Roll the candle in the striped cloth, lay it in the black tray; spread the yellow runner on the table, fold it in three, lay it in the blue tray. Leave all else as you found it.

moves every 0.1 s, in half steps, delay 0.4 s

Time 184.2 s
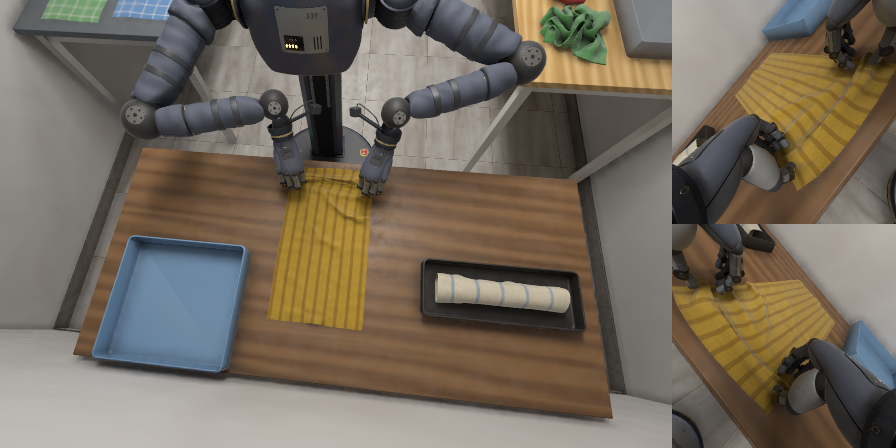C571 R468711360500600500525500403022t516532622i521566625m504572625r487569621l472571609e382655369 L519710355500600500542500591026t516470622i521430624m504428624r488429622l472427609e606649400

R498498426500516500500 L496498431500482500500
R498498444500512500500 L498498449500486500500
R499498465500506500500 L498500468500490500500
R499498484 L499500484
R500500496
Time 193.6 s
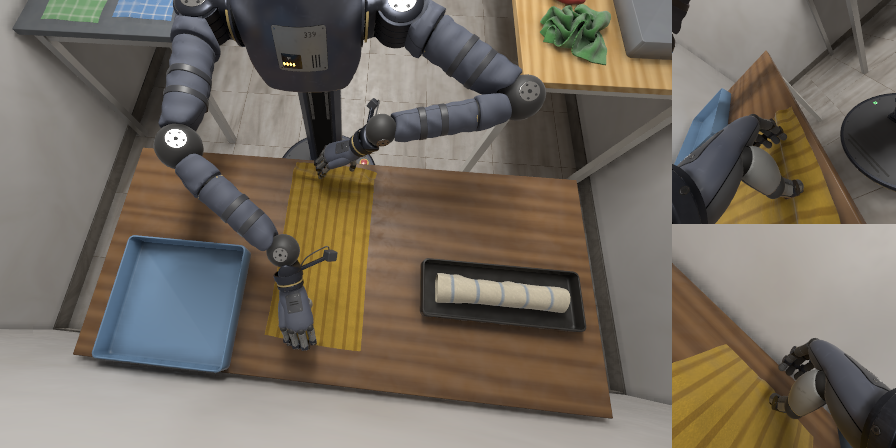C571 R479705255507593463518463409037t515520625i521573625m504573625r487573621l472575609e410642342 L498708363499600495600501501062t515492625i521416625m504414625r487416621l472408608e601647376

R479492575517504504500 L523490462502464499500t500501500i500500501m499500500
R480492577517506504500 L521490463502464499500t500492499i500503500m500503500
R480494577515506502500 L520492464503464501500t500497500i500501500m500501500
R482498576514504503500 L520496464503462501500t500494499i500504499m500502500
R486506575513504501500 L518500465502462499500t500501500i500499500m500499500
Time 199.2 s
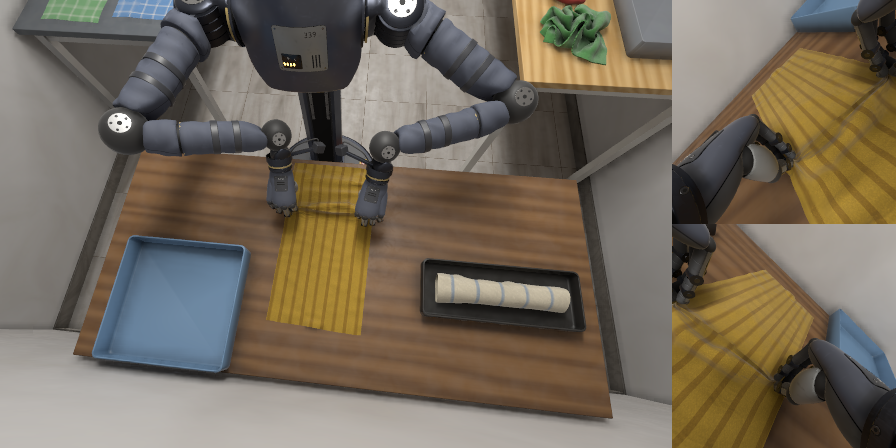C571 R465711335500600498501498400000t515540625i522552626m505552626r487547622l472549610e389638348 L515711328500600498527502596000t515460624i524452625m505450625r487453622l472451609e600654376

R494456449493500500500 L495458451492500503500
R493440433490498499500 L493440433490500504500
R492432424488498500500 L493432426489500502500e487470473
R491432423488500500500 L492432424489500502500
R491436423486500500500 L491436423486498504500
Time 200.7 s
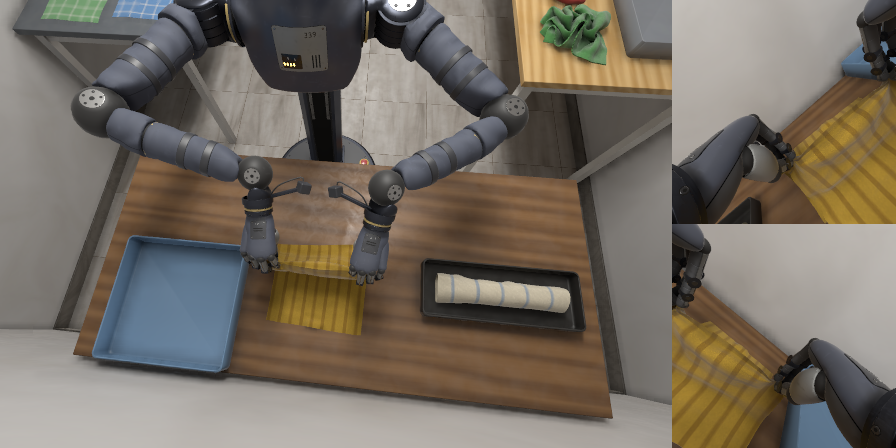C571 R460690285500595469502469405000t515540625i522552626m504552626r487547622l472549610e385628350 L509689279492595471525530592000t515460624i523452625m505450625r487453622l472451609e587650360

R494560442 L494560442
R495554451 L494554449
R496546460 L496548460
R497534473 L497532473
R498522485 L498520485
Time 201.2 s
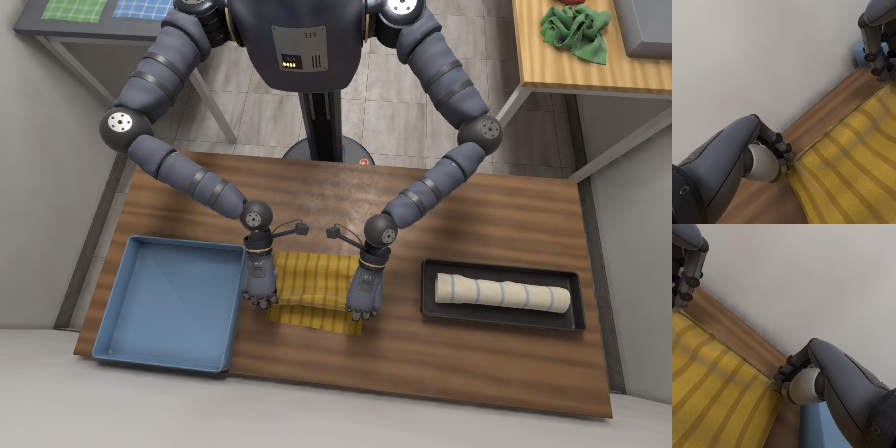C571 R457705267500594466502466406000t515540625i522552626m504552626r487547622l472549610e392639347 L507705261491594467525534591000t515460624i523452625m505450625r487453622l472451609e576658354

R498510494 L498510494
hold
hold
hold
hold
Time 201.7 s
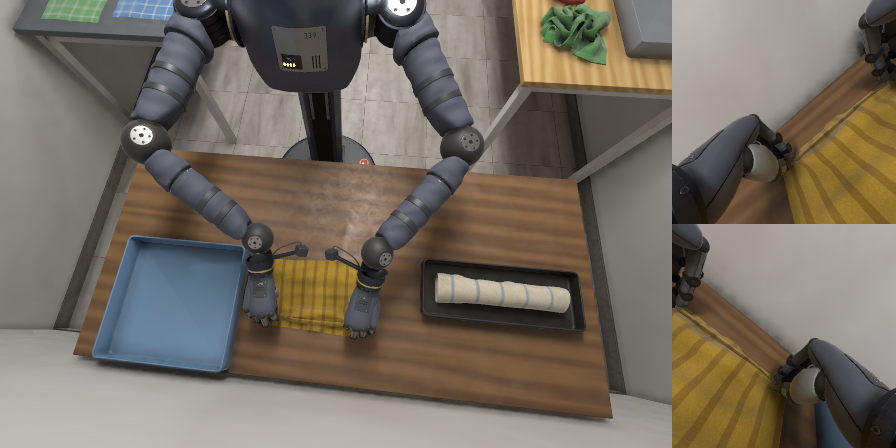C571 R456713260501594466502466406000t515540625i522552626m504552626r487547622l472549610e397645346 L506713254491594467525534591000t515460624i523452625m505450625r487453622l472451609e569661351

hold
R501500497 L501500494
R504500495 L504500488
R506500494 L503498486
R504498495m500493497 L504500488
R502498496t502514494i499495497m500498498r500506501l499505500 L504500491t502488495i497504498m500499499r499495501l499495501
R501498497t501497498i499511501m500509499r500513501l498513501 L500498496t501504499i498491501m499489500r500487501l498487501
R500500496t500485500i499516500m500513499r499520500l499519501 L498498494t501515500i499485500m499481501r500480500l499480501
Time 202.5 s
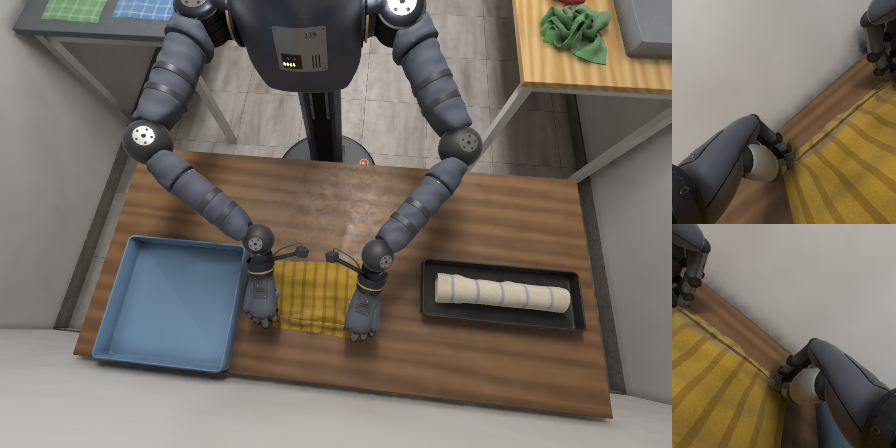C571 R457713259501594466502466406000t515540625i522552626m504552626r487547622l472549610e398645345 L507713252491594467525534591000t515460624i523452625m505450625r487453622l472451609e568661350

R499500491t500481501i499516500m500512500r501514500l501515500 L499500491t501518501i499483500m500484500l501484499
R498500489t500486501i500509499m500510500r501507499 L498500489t500513501i499486500m500491500r500490499
R497500488t500495500m500505500r501505499l501505499 L498498489l501496499
R498500489 L498498489t500501500
R500498488 L500498488
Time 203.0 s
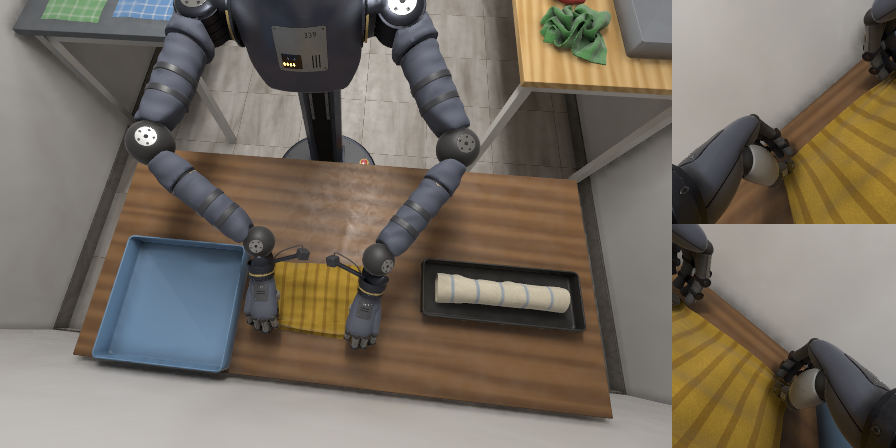C571 R457713257501594466502466406021t515529624i521566626m504564625r487565622l471567610e399645345 L507713250491594467525534591021t515471624i522438625m504433625r487434622l471432610e566660350

R499490491 L498492489
R500482496 L498482494
R500470507504500500500 L501472509504500500500
R503464524510500501500t500495500i500504500m500505500r500505500l501505500 L500464526508500497500t500505500i500495500m500495500r500495500l500495500
R508466547517498501500t500490500i500510500m500510500r500510500l501510500 L500466552516502495500t500510500i500490500m500490500r500490500l500490500e534462505
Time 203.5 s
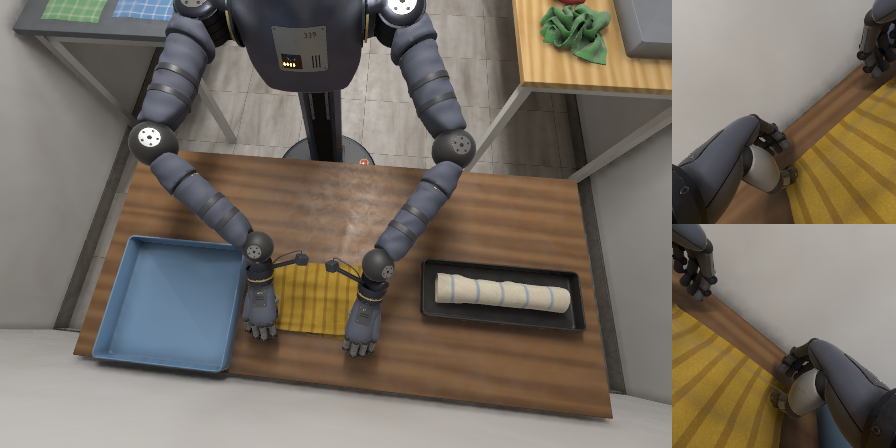C571 R457713254501594466502466406030t515524624i521570625m504569625r488570621l472572609e400645344 L506712246491594467525534591031t515476624i521430625m504431625r487430622l472429609e563659348

R510472567524496501500 L502474574525502494500
R510482579530496502500i500505500 L503482586531502492500
R512492582532496501500 L501492592532502491500l500498500
R511506569529496501500e489478505 L502504577526502493500
R506514551522498500500e498484501 L502516556520502494500
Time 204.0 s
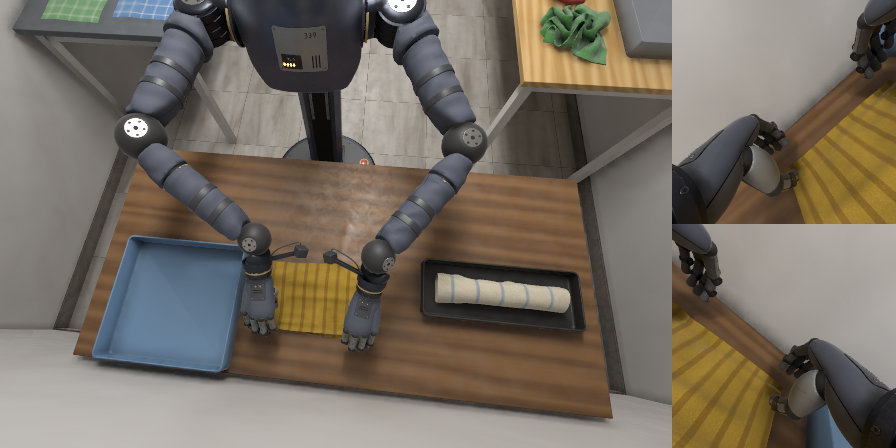C571 R458705264500597477503477403046t515516624i521578625m504578625r488579621l473580610e396636345 L507705257494597478526523594047t515484624i521422625m504422625r487422622l472420610e570652349

R504518528513498501500e498498501 L500520531512502497500
R503518512e503510498 L500518514506502498500
R499512503502500499500e503506498
L498504501
hold
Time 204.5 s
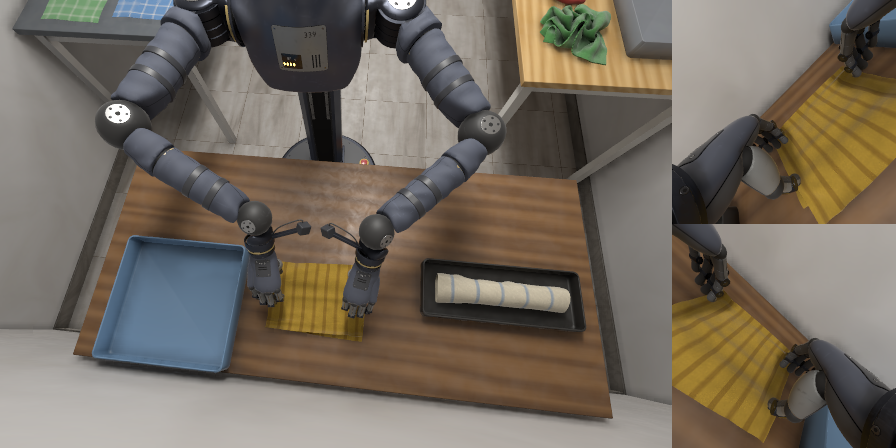C571 R460706281500600498506498400050t515514624i521579625m504579625r488580621l473581610e393631346 L507706275500600498529502596050t515486624i521421625m504421625r487421622l472418609e576649352

R500498500
hold
hold
R501506497 L499506498500498500500
R500516493500498500500 L500516496
R500528488 L498528494500498500500
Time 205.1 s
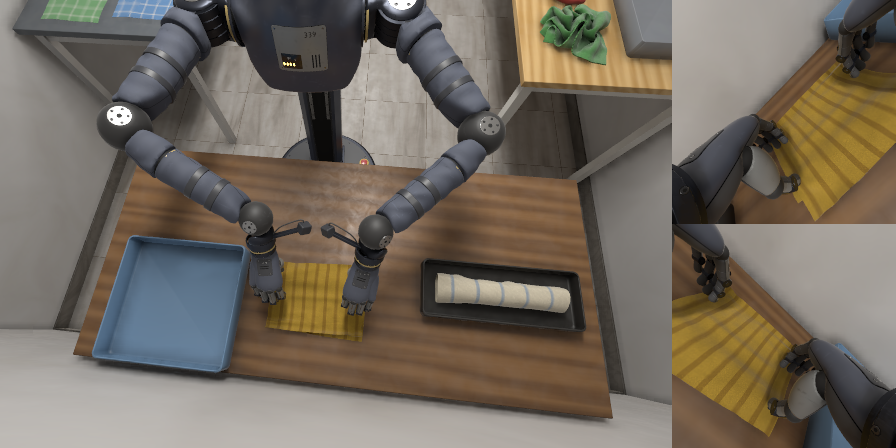C571 R460708281500600499506499400050t515514624i521579625m504579625r488580621l473581610e393632346 L507708275500600499529501596050t515486624i521421625m504421625r487421622l472418609e576649352

R500534486500496500500 L499534491500496500500
R500534488 L500534493
R499528491500498500500 L500528496500498500500
R501520497 L499518498
R500510500 L500510500
hold
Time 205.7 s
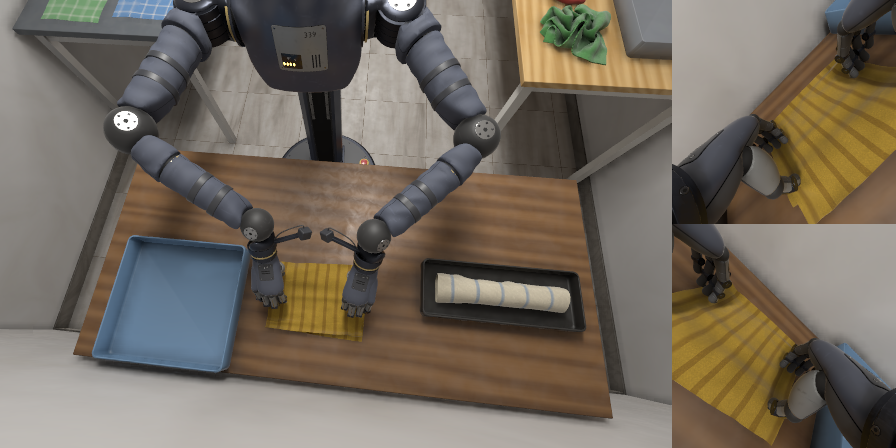C571 R460714278500600499508499400050t515514624i521579625m504579625r488580621l473581610e395636345 L507714274500600499527501596050t515486624i521421625m504421625r487421622l472418609e573653351

Lt500500501i501500500
Rt500505500i500496500m500497500r500496500l500497500 L500508500t500495501i501504500m500503501r500504500l500503500
Ri500495500m500496500r500495500 Li500505500m500504500r500505500l500504500
Ri500495500m500496500l500497500 Li500505500m500505500r500505500
R499508498t500505500i500495500m500496500r500495500l500497500 Lt501494500i500505500m500505500r500505500l500504500
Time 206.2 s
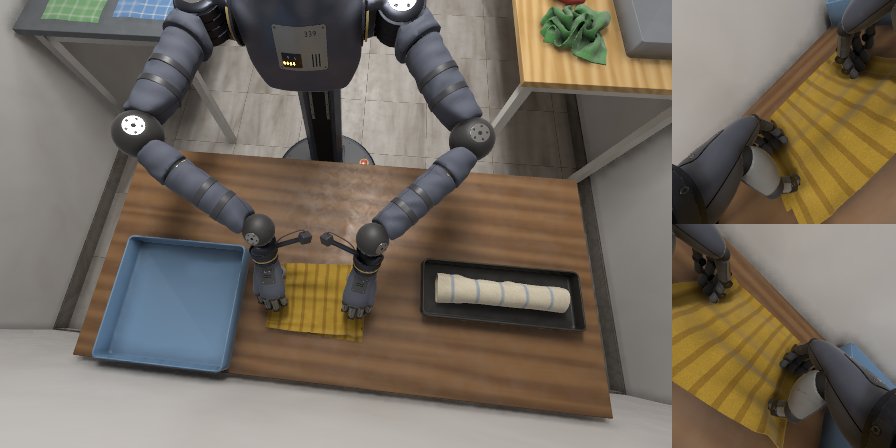C571 R460717278500600499509499400050t515514624i521579625m504579625r488580621l473581610e396638345 L507717273500600499526501597051t515486624i521421625m504421625r487421622l472418609e572654351

Ri500495500m500496500r500496500l500497500 Li500505500m500505500r500505500l500504500
Ri500495500m500496500r500496500l500497500 Li500505500m500505500r500505500l500504500
Rt501505500i500495500m500496500r500496500l500496500 Lt501494499i500505500m500505500r500505500l500504500
Ri500495500m500496501r500496500 Lt501494499i500505500m500505500r500505500l500504500
Rt501505500i500495500m500496501r500496500l500496500 Lt501494500i500505500m500505500r500505500l500504500
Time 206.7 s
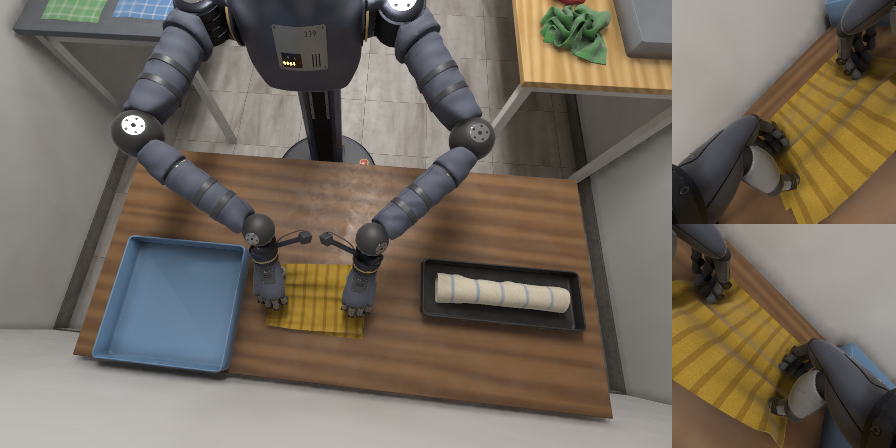C571 R460717278500600499509499400041t514517624i521572625m504573625r488573621l473577609e396638345 L507716274500600499526501597041t514483625i521428625m504428625r487428622l473424609e572654351

Rt501505500i500495500m500496500r500496500l500496500 Lt500495500i500505500m500505500r500505500l500505500
Rt500506500i500494500m500495500r500496500l500496500 Lt500495500i500506500m500505500r500505500l500505500
Rt500506500i500494500m500495500r500496500l500495500 Lt500494500i500506500m500505500r500505500l500505500
Rt500506500i500494500m500495500r500496500l500495500 Lt500494500i500506500m500505500r500505500l500506500
Rt500506500i500494500m500495500r500496500l500495500 Lt500494500i500506500m500505500r500505500l500506500
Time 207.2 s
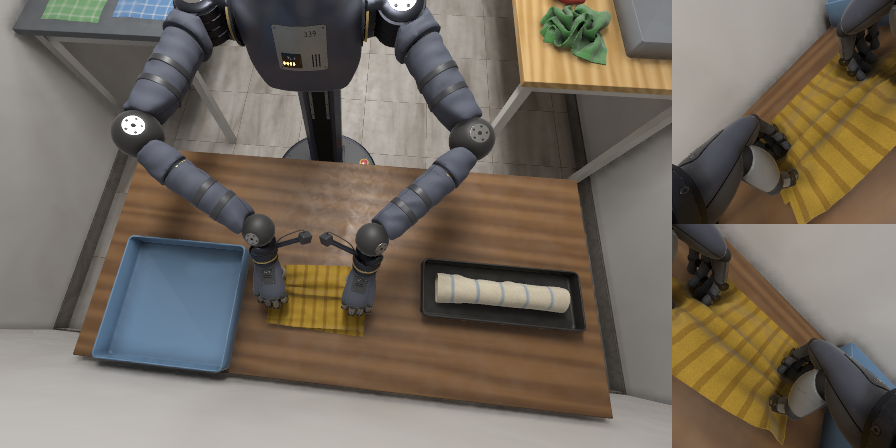C571 R460717278500600499509499400031t515520624i521566626m504567625r488567621l473571609e396638345 L507716274500600499526501597028t515478625i521435626m504435625r487436622l473430609e572654351

Rt501507500i500493500m500495500r500496500l500494500 Lt501493500i500507500m500505500r500505500l500506500
Rt501507500i500493499m500495500r500496500l500494500 Lt501493500i500507500m500505500r500505500l500506500
Rt501508500i500492499m500495500r500496500l500494500 Lt500493500i500508499m500506500r500506500l500506500
Rt500504499i500492499m500495500r500496500l500494500 Lt500492499i500509498m500506500r500506500l500506500
Ri500493499m500495500r500496500l500494500 Lt500496499m500506499r501506500l500506500
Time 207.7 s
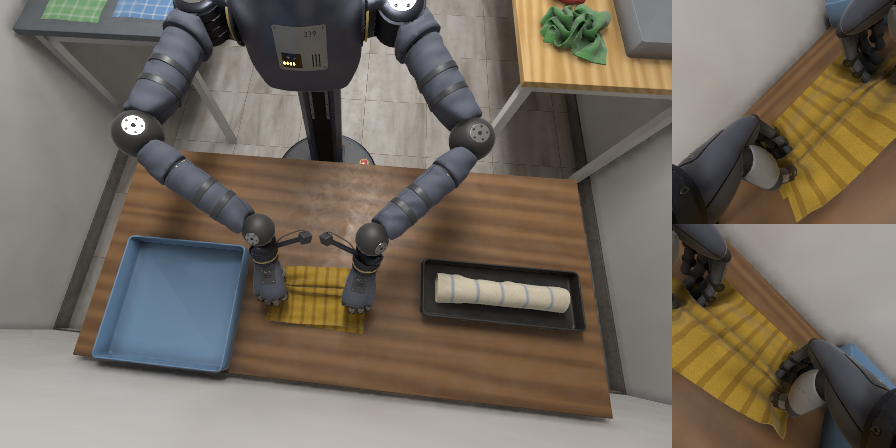C571 R460716278500600499509499400018t514525625i521558626m504559625r488560621l472563610e396638345 L506716274500600499526501597014t515472625i521442626m504443626r487444622l473440610e572654351

Ri499494498m500494500r500496500l500494500 Lm500507499l500506500
Ri499497499m500494500r500496500l500494500 Lt501487496i499506498m500503498
R498510501t500505499m500499499r500493500 Lt502478493i498509496m501504497
Rt501513497i499493497m500498498 Lt502472491i498512495m501505497
Rt502521494i499489495m501496497 Lt502473491
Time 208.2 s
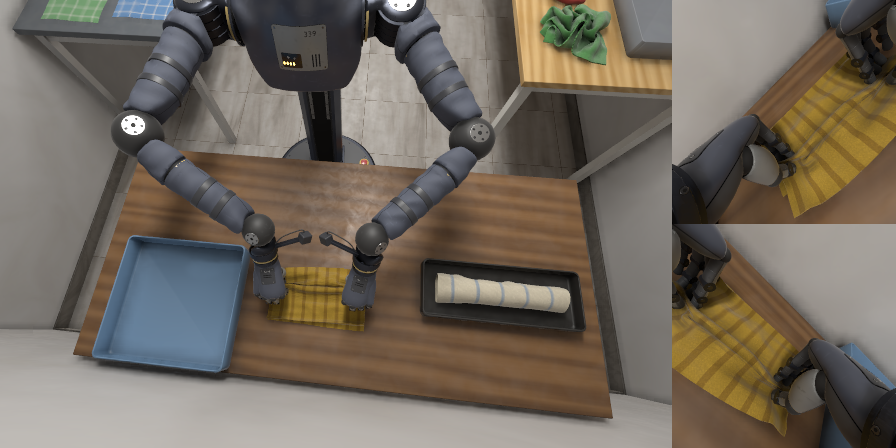C571 R461716277500600499509499400010t515526625i522551626m504552626r488554621l472553610e396638345 L506716273500600499526501596005t515470625i522450625m504450626r488452622l472449610e572654351

R498508501t502525492i499486494m501494497
R497500499 L505502497i499514494e502492499
R498490497500500500500 L504492495500500500500t502474490m501506497
R497472492497500499500t501522493m500492497 L504472491497498502500
R497452488496500500500i493489495 L501452487494498502500
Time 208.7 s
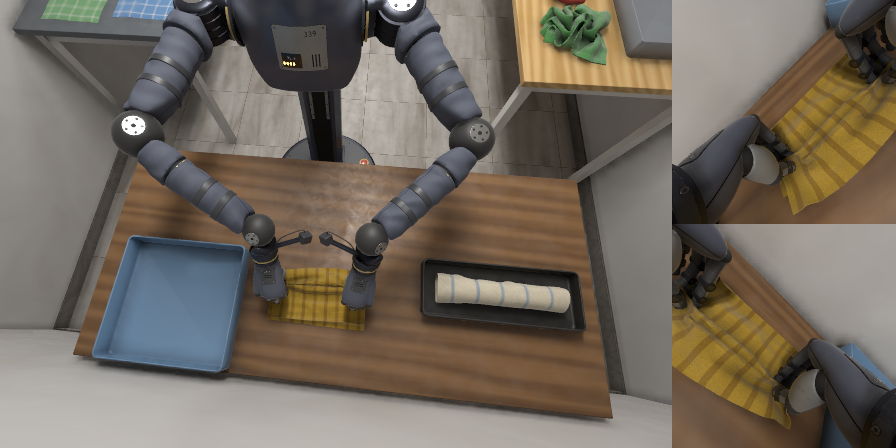C571 R461716277500600499509499400003t516532624i523550625m504551625r488547622l472549610e396638345 L506716274500600499526501596002t515466625i521449626m504450625r488452622l472451610e572654351

R498436482491500501500t501522492 L498434482491500501500
R497428476490500499500t501523492i494487494m501491496 L498428478491500501500
R496426472489500498500 L499426472489500502500e501468494
R496428472487500499500 L498430471490500504500e498468494
R498444478 L499444477492500503500
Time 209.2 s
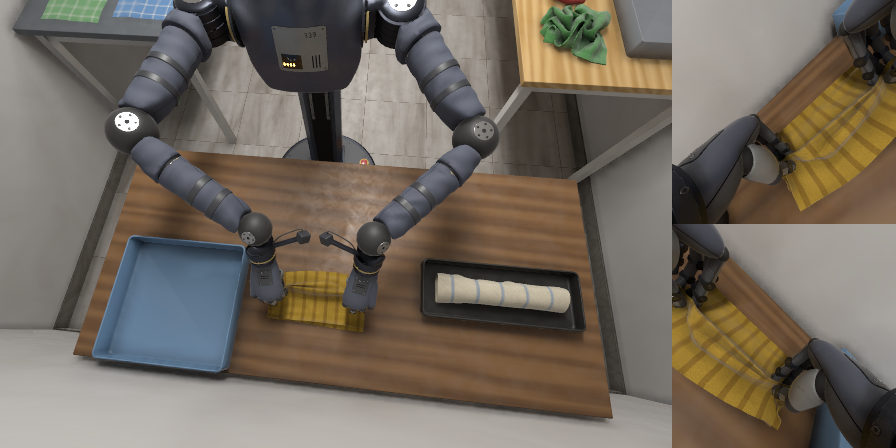C571 R460707274500600495509495401002t516534624i523550626m503551626r488547622l472549610e395633345 L507707270499600495526505597001t516465625i521449626m505450626r488453622l472451610e573650350

R499464487496500500500i493488495 L499462487494500502500
R498484494 L500482493
Ri494487494
Ri496485494
Rt502523492
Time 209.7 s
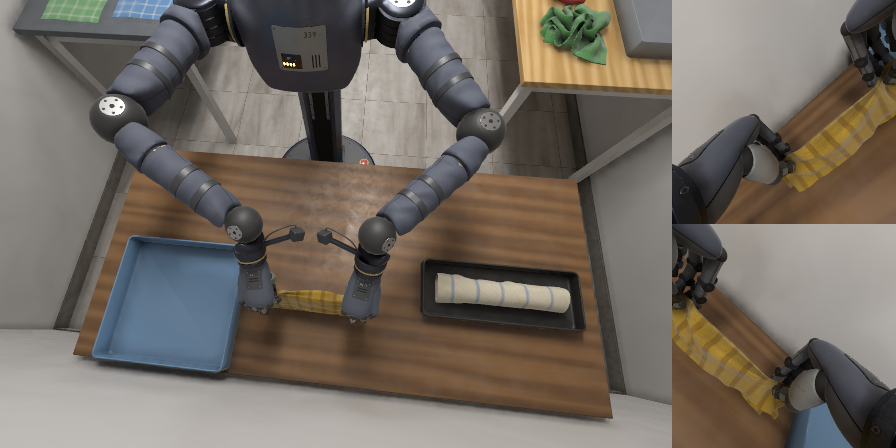C571 R460691268501599487509487401001t516534624i526549625m503551627r488547622l472549610e394626346 L506691264497599487525513596001t516465625i521449626m505449626r488453622l472451610e573643349

Ri495486494
Rm501491495
hold
R500500500i493489495
hold
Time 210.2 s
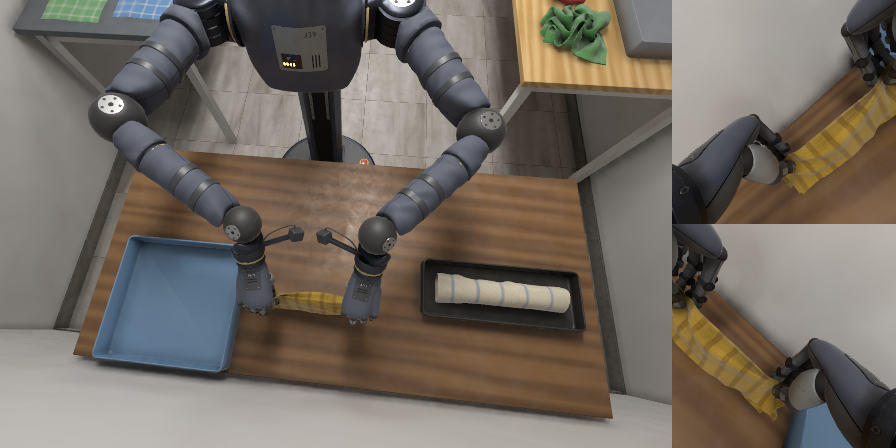C571 R459690268501599487509487401001t516534624i526549625m503551627r488547622l472549610e394626346 L506690263496599487525513596001t516465625i521449626m505449626r488453622l472451610e573643349

Li498515494
Ri497485494
hold
hold
Rt501524491i493488495m503491496
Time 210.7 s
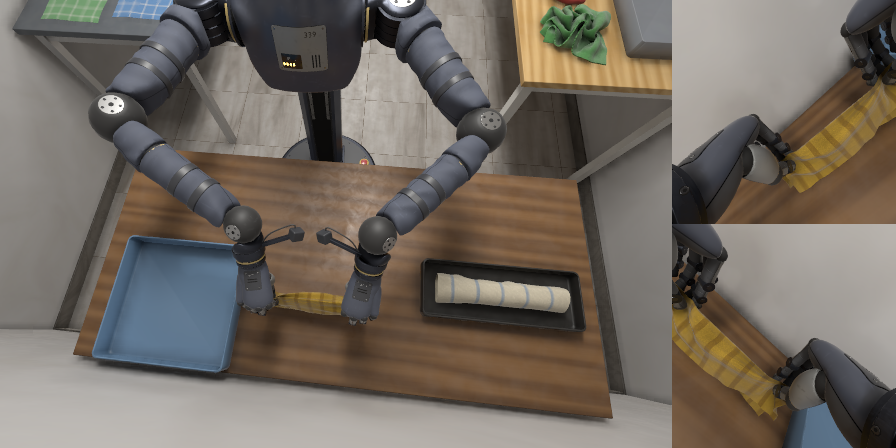C571 R460690267501599487509487401001t515535624i522551626m502550626r488547622l472549610e394626346 L506690263496599487525513596001t516465625i520448626m505450625r488453622l472451610e573643349

hold
hold
Ri498486494
hold
hold
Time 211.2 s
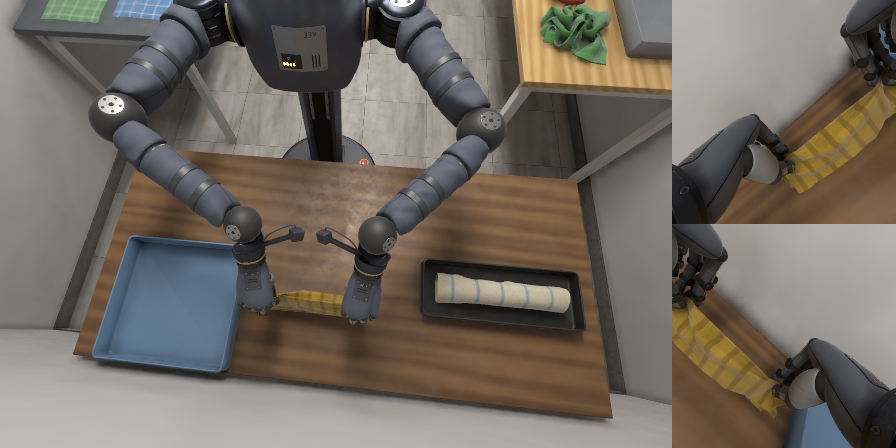C571 R460690268501599487509487401000t516534625i521550625m505549627r488547622l472549610e394626346 L506690263496599487525513596001t515465625i518448626m505450625r488453622l472451610e573643349

hold
Ri502486494
hold
hold
hold
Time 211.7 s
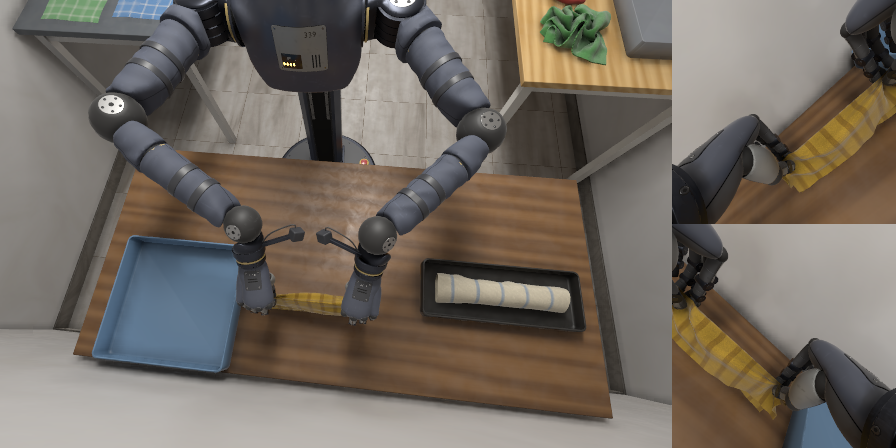C571 R460690268501599487509487401000t515534625i517549625m505548626r488547622l472549610e394626346 L506690263496599487525513596001t515465625i518448626m505450625r488453622l472451610e573643349

Rm499491495
hold
hold
hold
hold
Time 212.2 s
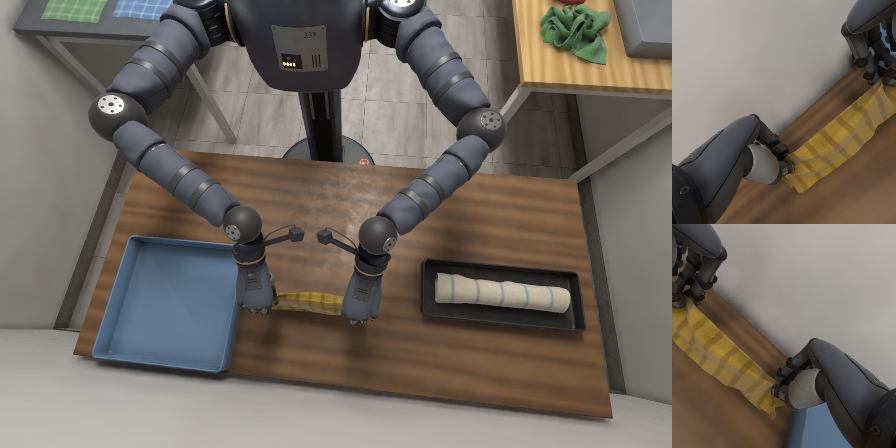C571 R459690267501599487509487401001t518533625i523549625m505549627r488547622l472549610e394626346 L506690263497599487525513596001t515465625i518448626m505450625r488453622l472451610e573643349

hold
hold
hold
hold
hold
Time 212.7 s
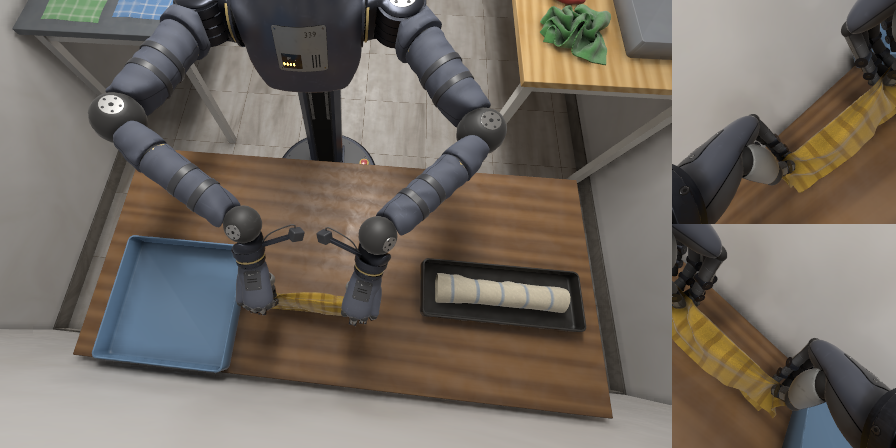C571 R459690267501599487509487401000t518533625i523549625m503548626r488547622l472549610e394626346 L506690263497599487525513596001t515465625i518448626m505450625r488453622l472451610e573643349

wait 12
R494490502 L494490502
R488478503 L488480503
R478462502 L478462502
R469448503 L467448504
R454440503497496499500 L455438507497498499500
R440438503494494499500 L441440512496494500500
R427448501494490499500 L427448516494490502500e459470481
R416458499493488497500 L419460521493488500500
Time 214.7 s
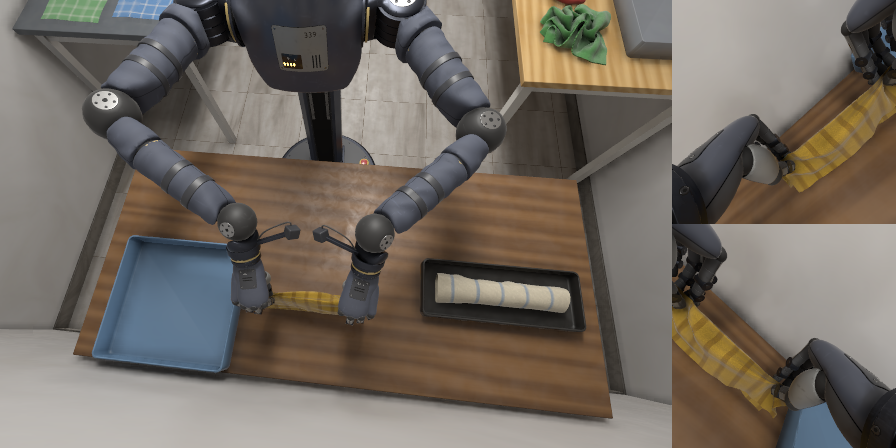C571 R456685268501599487509487401000t518533625i523549625m503548626r488547622l472549610e390622348 L503685264497599487525513596001t515465625i518448626m505450625r488453622l472451610e570640347

R409468499492486498500 L412470523491486501500
R405478499492486498500 L407478521491486501500
R405486499492486498500e439506549 L404486521491488501500
R406492501492488498500e446508546 L404492521491488501500
R414494503493490500500 L415496519494488502500
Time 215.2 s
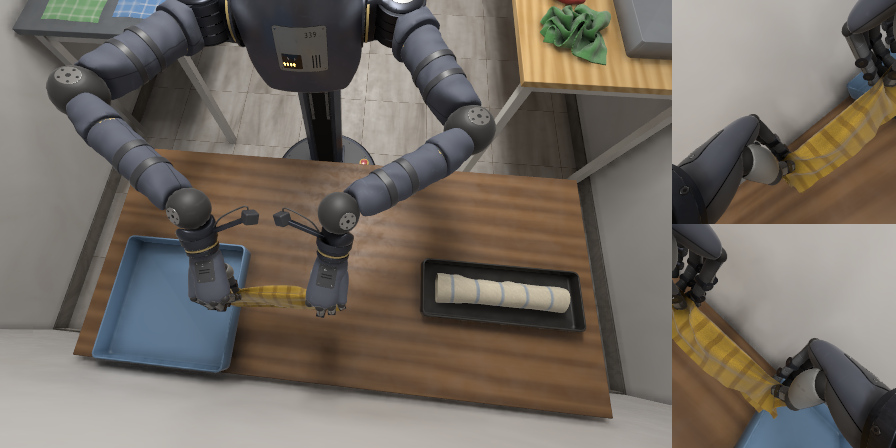C571 R438671268504598481516481403000t518533625i523549625m503548626r488547622l472549610e373618359 L485671268497598482518519597001t515465625i518448626m505450625r488453622l472451610e558634342

R427496501494492499500e475508521 L427496516496490500500e430492495
R448498500497494499500e477508524 L450498511496494500500
R469498500497496499500 L469498508496496500500
R488498500 L488498503498498501500
L498500501
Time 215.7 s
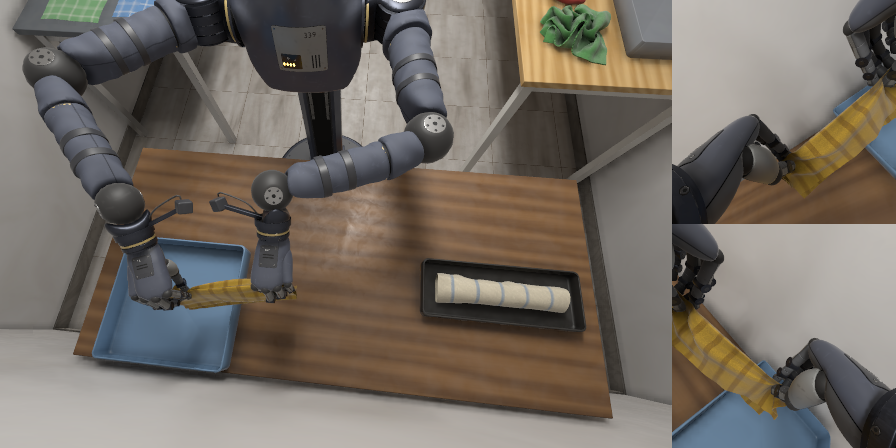C571 R413668268507597475527474407000t518533625i523549625m503548626r488547622l472549610e359620370 L460668273499597474506526596001t515465625i518448626m505450625r488453622l472451610e536632338

R500500500
hold
hold
B501500499
B509500490
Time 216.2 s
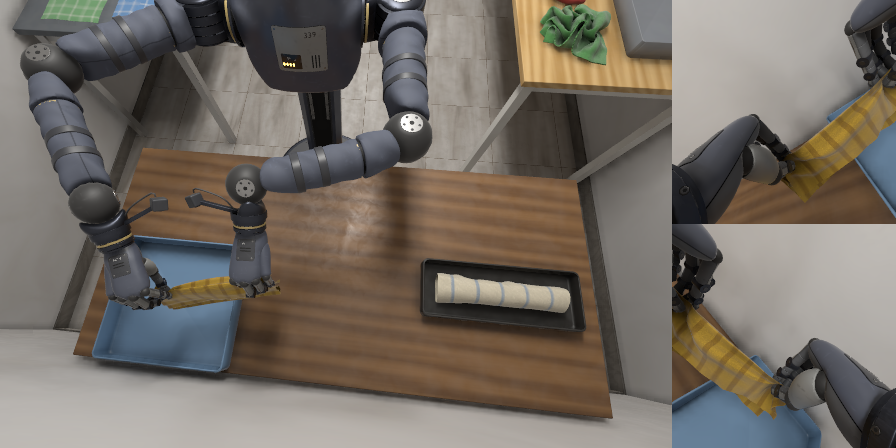C571 R407667268508596474529472408000t518534625i523549625m503548626r488547622l472549610e357622372 L454668274499596472504528596001t515465625i518448626m505450625r488453622l472451610e532632338

B523499474
R495504496 L497504495 B538499458
L492508491 B548498449
R493508493 B551498445
L497502499 B548498447
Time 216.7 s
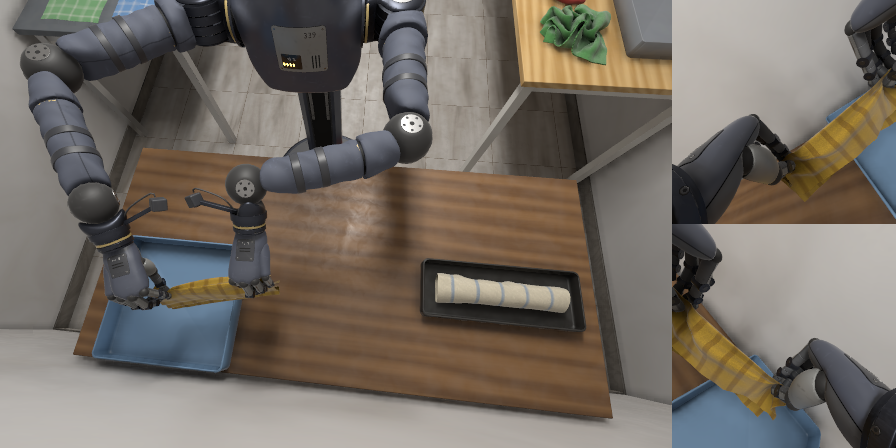C571 R404667267508596473527472408000t518534625i523549625m503548626r488547622l472549610e355622372 L451667273498596472506528596001t515465625i518448626m505450625r488453622l472451610e529632332

B538498458
B523499474
R506494506 L506494506
R510492505 L510492505
hold
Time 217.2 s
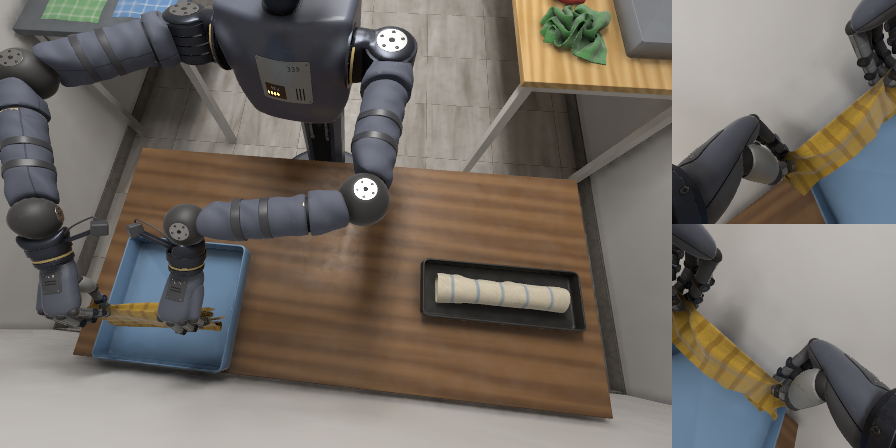C571 R369668258503596473509473404000t518534625i523549625m503548626r488547622l472549610e341622372 L416669254493596474524527593001t515465625i518448626m505450625r488453622l472451610e504632300

hold
hold
hold
hold
hold
